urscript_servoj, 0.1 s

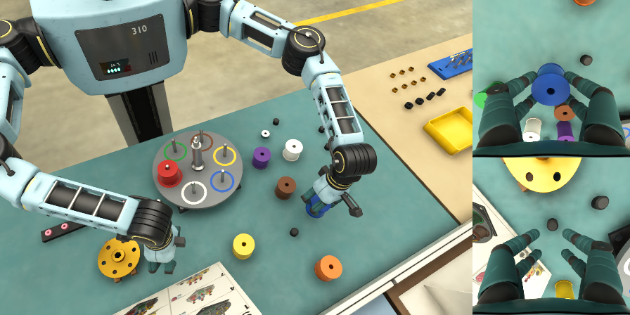R joints 86 20 -99 73 -91 79 82, 545 -85 58, 0 0 -100, -87 50 0, 33, tips 19 -25 131, 19 24 131, -19 24 131, -19 -24 131. L joints 87 39 -96 56 -88 82 -73, 603 331 86, 1 0 -100, 1 -100 0, 38, tips 19 26 130, 19 -28 131, -19 -26 130, -19 26 130. Torso joints 731. Base. Camera 751 -51 783, -45 29 -84, 44 89 7
servoj([1.5066, 0.3539, -1.7271, 1.2670, -1.5821, 1.3819, 1.4384]) # right
rq_move(181) # right
set_thumb([0.019, -0.025, 0.131]) # right
set_index([0.019, 0.024, 0.131]) # right
set_middle([-0.019, 0.024, 0.131]) # right
set_ring([-0.019, -0.024, 0.131]) # right
servoj([1.5263, 0.6880, -1.6703, 0.9736, -1.5294, 1.4365, -1.2776]) # left
rq_move(169) # left
set_thumb([0.019, 0.026, 0.130]) # left
set_index([0.019, -0.028, 0.131]) # left
set_middle([-0.019, -0.026, 0.130]) # left
set_ring([-0.019, 0.026, 0.130]) # left
set_torso([0.731])
set_base([0.000, 0.000, 0.0000])

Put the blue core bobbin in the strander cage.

servoj([1.5069, 0.3556, -1.7273, 1.2700, -1.5828, 1.3815, 1.4400]) # right
rq_move(180) # right
set_middle([-0.019, 0.025, 0.131]) # right
servoj([1.5953, 0.7894, -1.6615, 1.2842, -1.5348, 1.4979, -1.0695]) # left
rq_move(203) # left
set_thumb([0.018, 0.006, 0.123]) # left
set_index([0.019, 0.006, 0.117]) # left
set_middle([-0.019, 0.005, 0.117]) # left
set_ring([-0.019, -0.005, 0.117]) # left
set_base([0.000, 0.000, 0.0001])
